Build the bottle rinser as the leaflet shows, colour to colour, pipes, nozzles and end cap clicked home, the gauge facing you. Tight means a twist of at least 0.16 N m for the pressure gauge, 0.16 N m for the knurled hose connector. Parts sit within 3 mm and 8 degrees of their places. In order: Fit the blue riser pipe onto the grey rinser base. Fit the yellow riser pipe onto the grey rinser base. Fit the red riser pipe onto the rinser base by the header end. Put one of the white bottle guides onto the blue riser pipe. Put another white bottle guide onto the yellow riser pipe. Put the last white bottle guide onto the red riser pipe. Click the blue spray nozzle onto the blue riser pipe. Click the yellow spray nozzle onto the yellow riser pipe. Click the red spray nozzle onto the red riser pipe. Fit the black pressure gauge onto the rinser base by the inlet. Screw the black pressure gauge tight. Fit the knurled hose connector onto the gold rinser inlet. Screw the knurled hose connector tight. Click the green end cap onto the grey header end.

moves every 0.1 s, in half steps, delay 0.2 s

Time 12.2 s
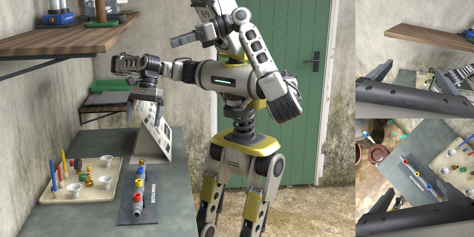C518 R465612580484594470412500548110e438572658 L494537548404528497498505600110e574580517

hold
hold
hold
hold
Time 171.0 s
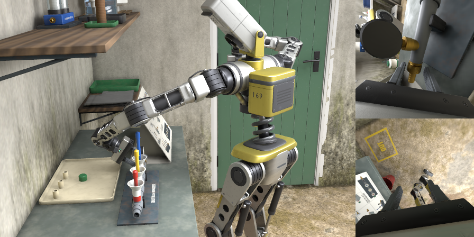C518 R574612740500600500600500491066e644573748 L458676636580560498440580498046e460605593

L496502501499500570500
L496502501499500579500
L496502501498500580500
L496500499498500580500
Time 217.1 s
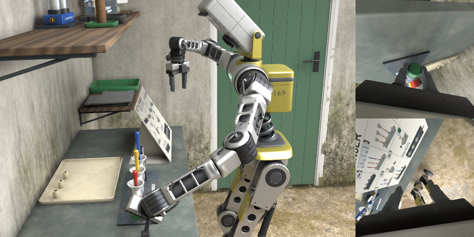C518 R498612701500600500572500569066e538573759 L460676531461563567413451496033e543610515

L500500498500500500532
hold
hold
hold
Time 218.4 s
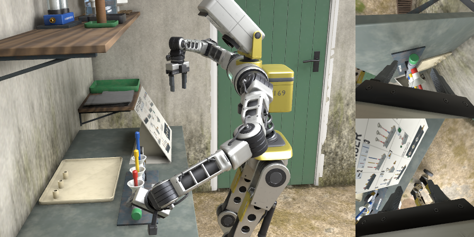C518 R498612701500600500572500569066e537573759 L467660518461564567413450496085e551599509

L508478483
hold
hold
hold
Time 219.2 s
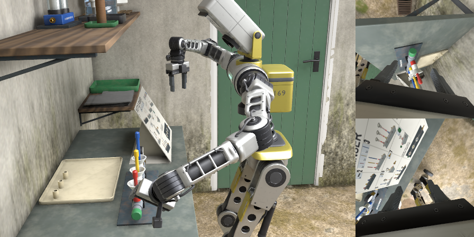C518 R498612701500600500572500569066e537573759 L470653513461563567413450497085e553597508

hold
hold
hold
hold
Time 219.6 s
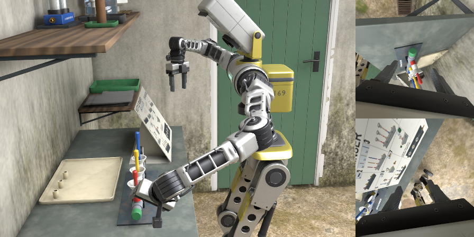C518 R498612701500600500572500569066e537573759 L470653513461563567413450497085e553597508

done
